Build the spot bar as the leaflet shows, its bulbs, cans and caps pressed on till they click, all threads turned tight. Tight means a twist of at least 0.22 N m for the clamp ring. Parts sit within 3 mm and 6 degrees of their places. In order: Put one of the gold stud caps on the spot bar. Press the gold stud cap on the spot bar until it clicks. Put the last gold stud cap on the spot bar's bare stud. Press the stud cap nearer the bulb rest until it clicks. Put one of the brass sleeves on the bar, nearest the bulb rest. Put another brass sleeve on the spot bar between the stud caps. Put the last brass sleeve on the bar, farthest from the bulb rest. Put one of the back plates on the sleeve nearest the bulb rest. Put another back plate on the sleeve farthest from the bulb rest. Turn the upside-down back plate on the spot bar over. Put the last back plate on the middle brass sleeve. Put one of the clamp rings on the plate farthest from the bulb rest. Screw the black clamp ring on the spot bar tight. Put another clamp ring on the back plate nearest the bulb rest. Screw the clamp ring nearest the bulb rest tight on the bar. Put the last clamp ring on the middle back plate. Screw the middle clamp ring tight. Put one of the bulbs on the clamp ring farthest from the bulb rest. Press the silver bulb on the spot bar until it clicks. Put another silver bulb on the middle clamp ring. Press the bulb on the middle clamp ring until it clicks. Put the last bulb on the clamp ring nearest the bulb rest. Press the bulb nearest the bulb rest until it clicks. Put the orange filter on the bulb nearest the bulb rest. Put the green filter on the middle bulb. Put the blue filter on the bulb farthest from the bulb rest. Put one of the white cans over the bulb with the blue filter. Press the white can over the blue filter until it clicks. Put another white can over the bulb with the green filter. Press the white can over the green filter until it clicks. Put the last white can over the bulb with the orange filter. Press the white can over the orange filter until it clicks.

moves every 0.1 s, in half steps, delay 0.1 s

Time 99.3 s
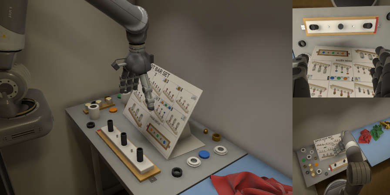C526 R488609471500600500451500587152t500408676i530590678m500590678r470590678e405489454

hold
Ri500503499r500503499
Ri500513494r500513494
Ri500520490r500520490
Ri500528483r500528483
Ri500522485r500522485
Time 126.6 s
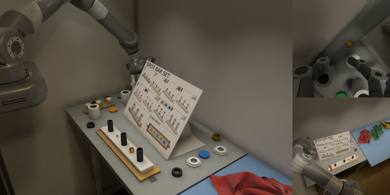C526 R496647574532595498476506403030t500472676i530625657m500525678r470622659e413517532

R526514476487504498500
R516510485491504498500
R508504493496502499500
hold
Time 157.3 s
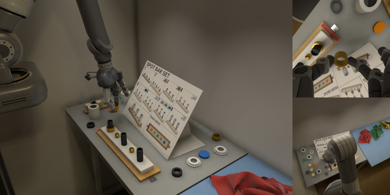C526 R460634500512599504522493597029t500472676i530595676m500525678r470595676e427472476

R534500386494506500500
R535502390493506498500
R533504397493504498500
R527506415494504500500
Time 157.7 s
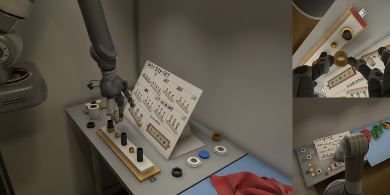C526 R467634475513599500525497597029t500472676i530595676m500525678r470595676e431471463

R522506431494504500500
R515506452496504499500
R510504470
hold
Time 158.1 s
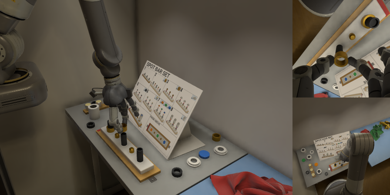C526 R471636461513599497528500596029t500472676i530595676m500525678r470594676e435472456

hold
R500498500
hold
R500500500
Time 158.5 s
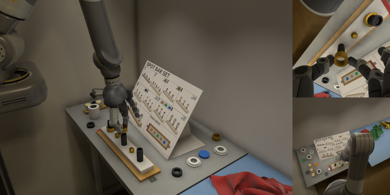C526 R472636460513599496528500596029t500472676i530595676m500525678r470594676e435473456

R501504502
R501508502
R500510500
R500510500
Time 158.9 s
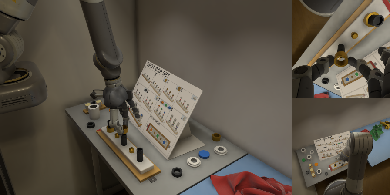C526 R472637460513599496528500596029t500472676i530595676m500525678r470594676e436473457

R500510500
R500506500
R500504500
R500504500
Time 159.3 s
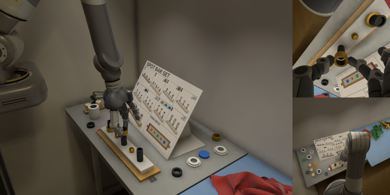C526 R472639460513599496528500596029t500472676i530595676m500525678r470595676e438475459

R500504500
R500504500
R500506500
R500508500
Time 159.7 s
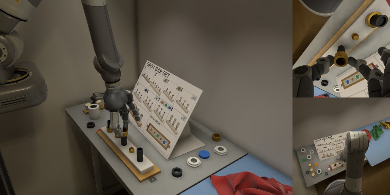C526 R472640460513599496528500596029t500472676i530595676m500525678r470595676e438476461

R500510500
R500510500
R498510501
R498510501
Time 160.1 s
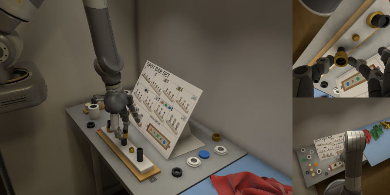C526 R472643460513599496528500596029t500472676i530595676m500525678r470594676e440478463

R500510500
R500510500
R500512500
R500510500
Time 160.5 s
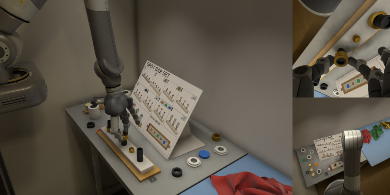C526 R472645460513599496528500596029t500472676i530595676m500525678r470595676e442480466

R500510500
R500510500
R500510500
R500510500
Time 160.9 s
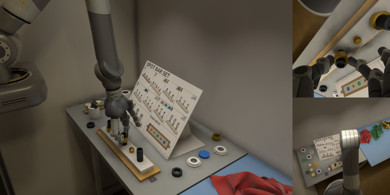C526 R472648460513599496528500596029t500472676i530595676m500525678r470594676e444482469

R500510500
R500510500
R500510500e504512522
R500510500e504512522
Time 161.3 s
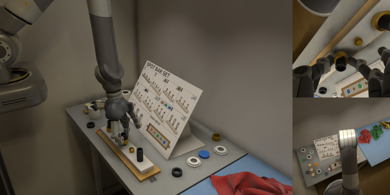C526 R472650460513599496528500596029t500472676i530595676m500525678r470594676e445484472

R500510500e506512515
R500510500e505510511
hold
hold
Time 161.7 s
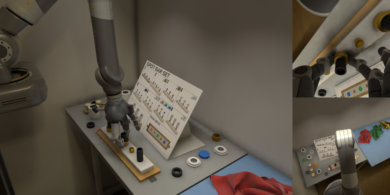C526 R472652460513599496528500596029t500472676i530595676m500525678r470594676e447487475

hold
Rt500510497m500485495
Rt500504499m500494498
Rt500499500m500501500
Rt500498500m500502500
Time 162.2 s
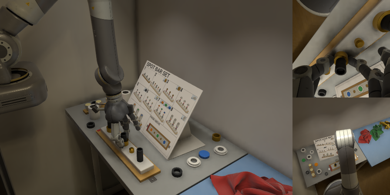C526 R472652460513599496528500596031t500472676i530595676m500525678r470594676e446487476

Rt500497500m500503500
Rt500496500m500504500
Rt500494500i500513493m500506500r500514493
Rt500496500i500520489r500520489
Ri500522486r500523485
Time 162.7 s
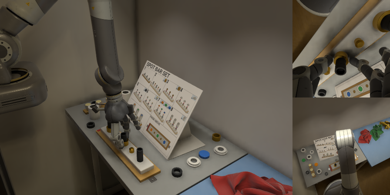C526 R472652460513599496528500596042t500466676i530601673m500531678r470601673e446487476

Ri500516489m500501500
Ri500511491r500511491
hold
Rr500505496
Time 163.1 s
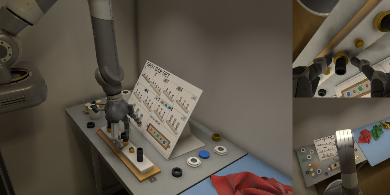C526 R472652460513599496528500596045t500465676i530622660m500533678r470621660e446487476

Ri500502498
hold
R500498500
R502488499
R503476497502502499500
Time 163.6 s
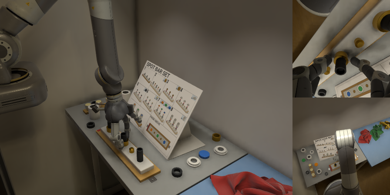C526 R472652460513599496528500596045t500465676i530624657m500533678r470625657e446487475

R511472495502506501500
R520474490502508501500
R529474485504510501500
R529476479505512503500
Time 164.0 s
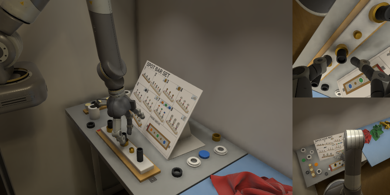C526 R475646459513599497532499595045t500465676i530624657m500533678r470625657e444481464

R528478473507512502500
R527478471507512502500e493494417
R526480474507512502500
R529478471507514502500
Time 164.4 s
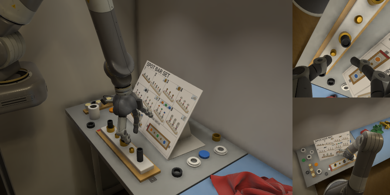C526 R481641453511599500541495591045t500465676i530624657m500533678r470625657e443479443

R537476454509516502500e485500427
R544474444511516501500e482500430
R549474438511518501500e483506428
R559476424515520500500e487514425
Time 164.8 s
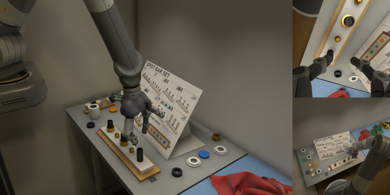C526 R490635442510599506552490585045t500465676i530624657m500533678r470625657e440478428

R575480414517522501500e491526417
R586484417517522501500e501540416
R589492426515520500500
R589500447510516499500
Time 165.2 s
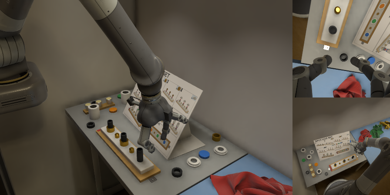C526 R507631424511598516566481573045t500465676i530624657m500533678r470625657e438484410

R592506471506506500500
R596514499501492502500
R600522523496478501500
R600528544492462500500
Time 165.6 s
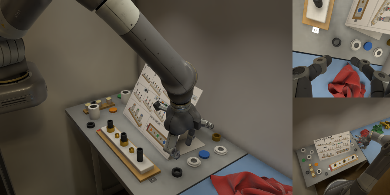C526 R528633420509598520566479573045t500465676i530624657m500533678r470625657e447496404

R598528559491450496500
R592528573492440494500
R585528584493432490500
R576526590494426487500
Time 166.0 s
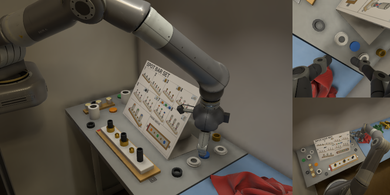C526 R549639434503598517531483594045t500465676i530624657m500533678r470625657e463514413

R570524596496424485500
R561524601496422480500
R550522602498424478500
R538520595500432477500
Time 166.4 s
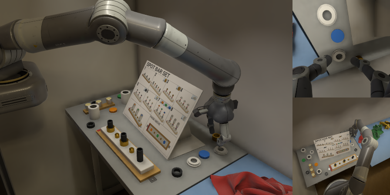C526 R564645455505599516471486595045t500465676i530624657m500533678r470625657e473531425

R528520581500440477500
R516518564500446479500
R511514545501454483500
R503512526500468487500
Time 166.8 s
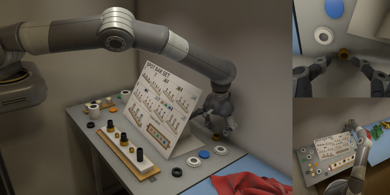C526 R569649472511597520430494572045t500465676i530624657m500533678r470625657e476539433

R502508514502480491500
R500502506501490498500
hold
R500500500
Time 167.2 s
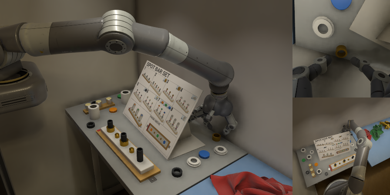C526 R570650474513597522421497561045t500465676i530624657m500533678r470625657e476540433

hold
R500502500
R501510504
R502520506
R502534508
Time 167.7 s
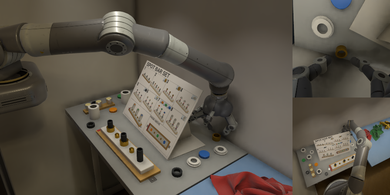C526 R570652475513597522421497561045t500465676i530624657m500533678r470625657e476541433

R504540505
R501532502
R501518502
R500508500
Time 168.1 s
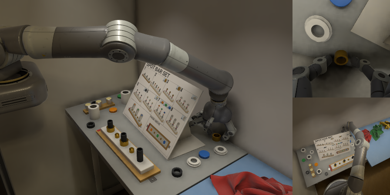C526 R570659476513597522421497561045t500465676i530624657m500533678r470625657e477548435

hold
hold
Rt500506500m500494500
Rt500501500m500499500
Rt500505499i500498502m500493498r500498502
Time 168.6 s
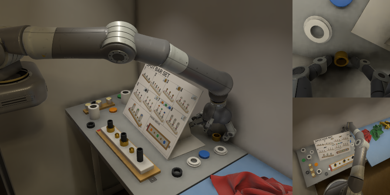C526 R570660476513597522421497561043t500466676i530624657m500532678r470625657e477548436

Rt500504500i500501500m500496500r500500501
Rt500505500
Rt500504500m500497501
Rt500499500m500496500
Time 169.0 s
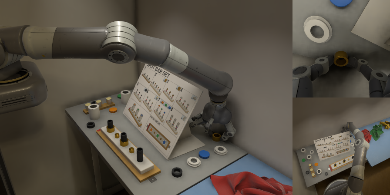C526 R570660476513597522421497561033t500470676i530625657m500527678r470624657e477548436

Rt500503499i500500499m500494498
Rt500508498i500497503m500487496r500497502
Rt500513496i500493505m500482494r500493506
Rt500513496i500492506m500483494r500491507
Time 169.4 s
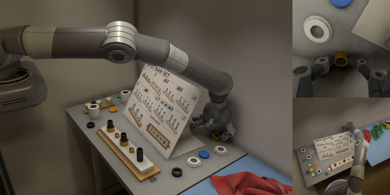C526 R570660476513597522421497561030t500471676i530620661m500525678r470620661e477548436

Rt500513496i500492506m500482494r500493505
Ri500492505r500494504
Ri500492505r500493505
Ri500492505r500492505
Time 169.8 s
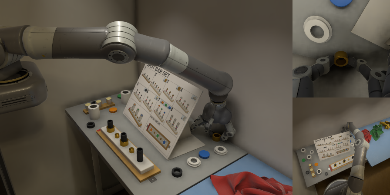C526 R570660476513597522421497561029t500472675i530610669m500525678r470611668e477548436

R500498500i500492505r500494504
R500492500i500492505r500498501
R499484498500504500500i500494503r500498501
R496480493501510504500
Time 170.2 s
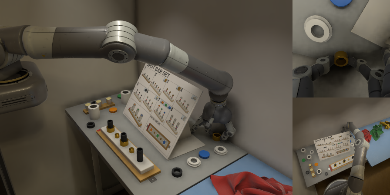C526 R570659476513597522421497562029t500472675i530600674m500525678r470605672e477548435

R494478485504518507500
R492474473505532511500i500498501r500498501
R486468458506544515500
R478466440507554519500e490466457
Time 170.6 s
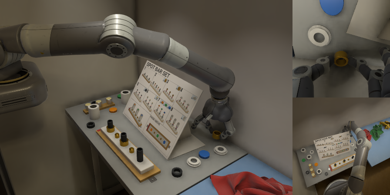C526 R569654471511597522435490576029t500472675i530597675m500525678r470602673e476543433

R473466422506562521500i500498500r500498501
R466470412502572522500
R456474413498582521500
R446478420495590518500e479416498
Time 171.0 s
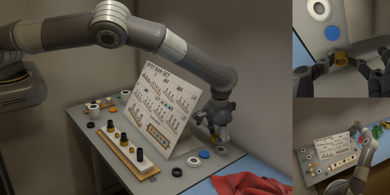C526 R562647454508598521484481597029t500472675i530595676m500525678r470601674e473533423

R439480426494594516500e476406524
R434478436494594514500r500498501
R426478445493594512500
R414478454493592510500
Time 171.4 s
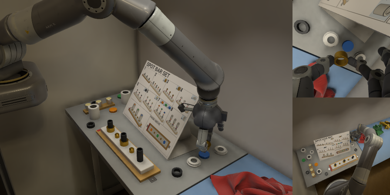C526 R548642438508599511554486583029t500472675i530595676m500525678r470600675e467514425

R404478470492590507500
R395478483489584505500
R390478494487576504500
R388482503483568505500
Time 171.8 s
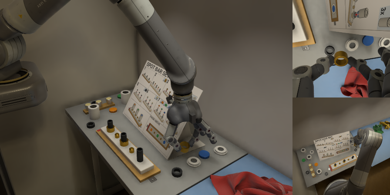C526 R526638432508600499595492531029t500472675i530595676m500525678r470599675e458495435

R391486511481562506500
R398490515481554506500
R406494515481546506500
R423500514485536506500
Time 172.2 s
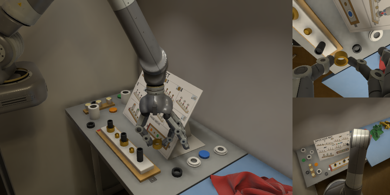C526 R502635433502599484599496486029t500472675i530595676m500525678r470599675e449484455

R441506513487526506500
R459508508491518505500
R474508505493512504500
R488504503497506503500
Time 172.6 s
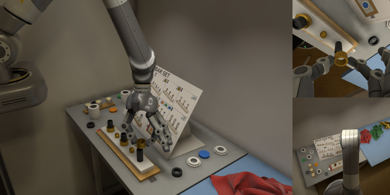C526 R490636435496597476594496467029t500472675i530595676m500525678r470599675e445483468

R496500501
hold
hold
hold
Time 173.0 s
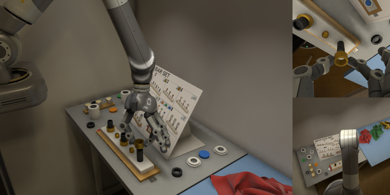C526 R489636435494597475594497466029t500472675i530595676m500525678r470599675e446484470

R500504500
R500508500502500499500
R500510500
R500510500
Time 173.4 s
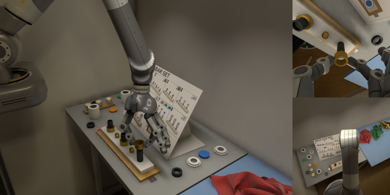C526 R489637435494597476594497465029t500472675i530595676m500525678r470599675e446484469

R500510500
R500508500
R500506500
R498504501
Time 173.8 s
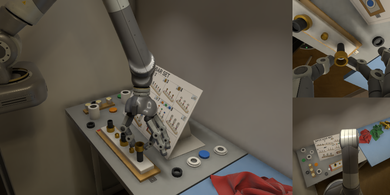C526 R489639435494597476594497466029t500472675i530595676m500525678r470599675e448486469

R498504501
R500504500
R500504500
R500506500
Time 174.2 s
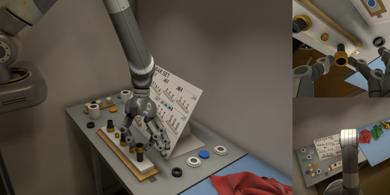C526 R489640435494597476594497466029t500472675i530595676m500525678r470599675e448486469

R500510500
R500512500
R500510500
R500510500
